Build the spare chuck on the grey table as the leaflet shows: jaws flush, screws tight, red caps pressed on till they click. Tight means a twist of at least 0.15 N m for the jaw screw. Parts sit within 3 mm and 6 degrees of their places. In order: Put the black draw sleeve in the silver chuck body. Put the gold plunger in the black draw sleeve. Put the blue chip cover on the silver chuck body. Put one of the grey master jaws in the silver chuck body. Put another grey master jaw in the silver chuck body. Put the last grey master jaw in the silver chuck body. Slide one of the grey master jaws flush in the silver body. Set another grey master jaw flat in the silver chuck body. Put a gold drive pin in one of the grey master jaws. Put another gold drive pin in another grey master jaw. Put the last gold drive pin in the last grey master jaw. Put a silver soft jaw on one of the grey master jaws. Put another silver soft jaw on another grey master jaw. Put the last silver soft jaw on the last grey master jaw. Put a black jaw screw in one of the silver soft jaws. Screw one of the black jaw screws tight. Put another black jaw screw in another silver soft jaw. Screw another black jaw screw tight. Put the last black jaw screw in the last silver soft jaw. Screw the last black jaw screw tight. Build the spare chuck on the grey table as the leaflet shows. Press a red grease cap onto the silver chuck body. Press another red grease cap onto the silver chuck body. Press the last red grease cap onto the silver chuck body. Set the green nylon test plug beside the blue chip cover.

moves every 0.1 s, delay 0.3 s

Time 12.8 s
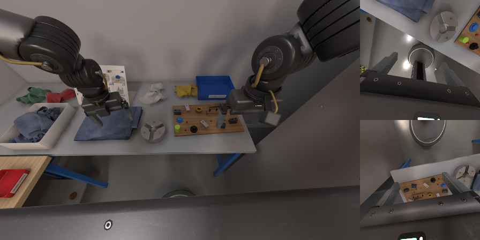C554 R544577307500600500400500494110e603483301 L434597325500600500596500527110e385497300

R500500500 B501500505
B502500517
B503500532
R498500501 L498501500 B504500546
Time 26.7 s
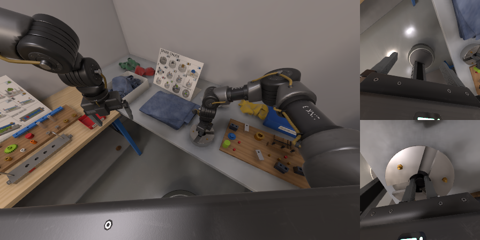C554 R534664350500600500557500582023e582561334 L434596325500600500596500527110e385497299

R500499500
hold
hold
hold
R500500500500500500510
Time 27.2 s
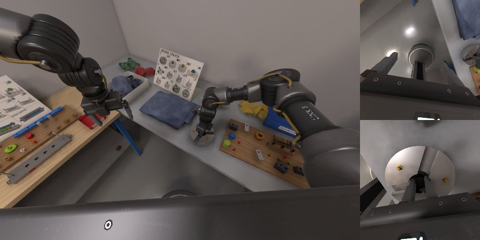C554 R534664350500600500557500582023e582561334 L434596325500600500596500527110e385497299

R500500500500500500504
hold
hold
R501499501
R500495500
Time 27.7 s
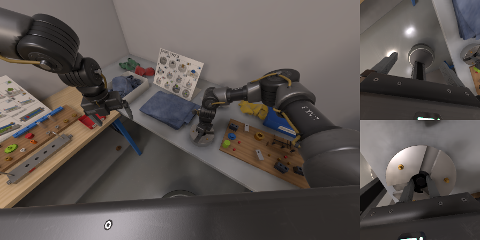C554 R534664350500600499557500582032e582561335 L434596325500600500596500527110e385497300

R500489500
R500483500
R500479499
R503480499
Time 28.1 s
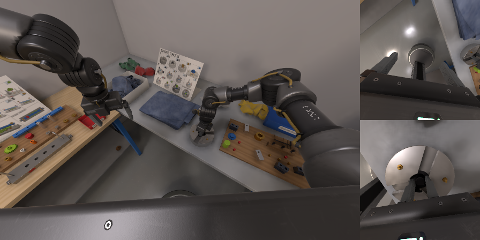C554 R534663350500600500557500582027e582561334 L434596325500600500596500527110e385497299

R507483499
R515486499
R522488498
R532491497
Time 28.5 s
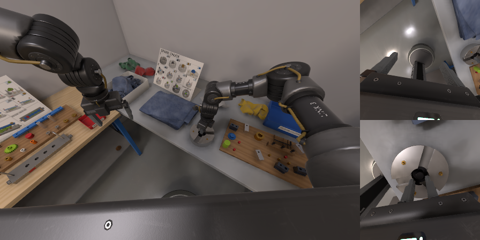C554 R535654350500600500557500582027e585554334 L434596325500600500596500527110e385497299

R541494497
R548496496
R552497496500500500497
R554499496
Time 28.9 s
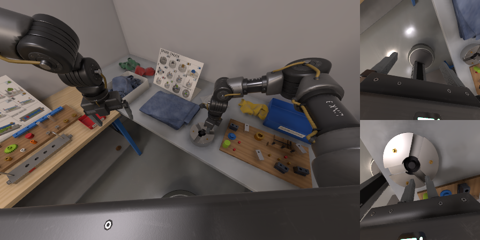C554 R545650349500600500557500582027e593552332 L434596325500600500596500527110e385497300

R554500495e541493476
R554501495
R554502495
R554503496
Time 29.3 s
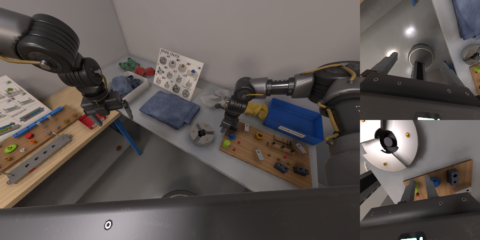C554 R566650348500600500557500582024e611550325 L434596325500600500596500527110e385497299

R555503496
R555504495
R553504495
R550505496
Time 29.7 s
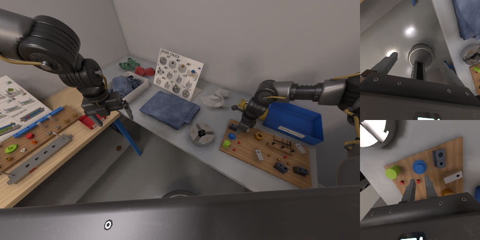C554 R592651346500600500557500582024e629549311 L434597325500600500596500527110e385497300

R547505496
R540506496
R531506498
R522506499
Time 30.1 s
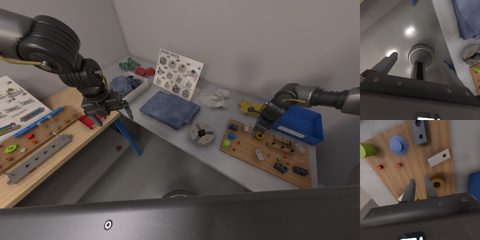C554 R610653344500600500557500582024e637549303 L434597325500600500596500527110e385497300

R513506499
R507506499
R502506500
R500504500
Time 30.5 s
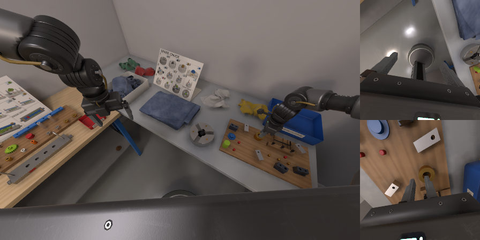C554 R623656343500600500557500582024e641551297 L434597325500600500596500527110e385497300

hold
hold
hold
hold
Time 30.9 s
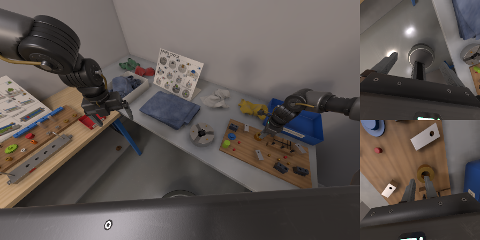C554 R624658343500600500557500582024e641552297 L434597325500600500596500527110e385497300

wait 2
R500507500
R500514500
R500517499
R500515500
R500509499
R500503500
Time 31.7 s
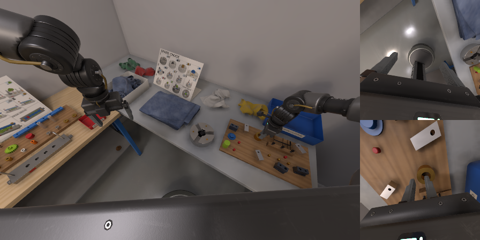C554 R624660343500600500557500582024e640553298 L434597325500600500596500527110e385497300

hold
R500500500500500500476
hold
hold
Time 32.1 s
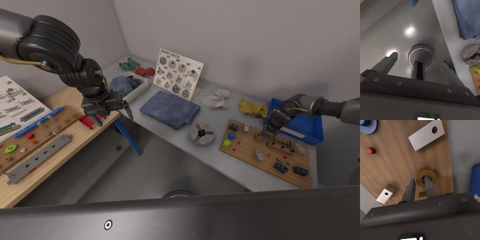C554 R623665343500600500557500582024e639555299 L434597325500600500596500527110e385497300

hold
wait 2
R500494500
R500488500
R500483500
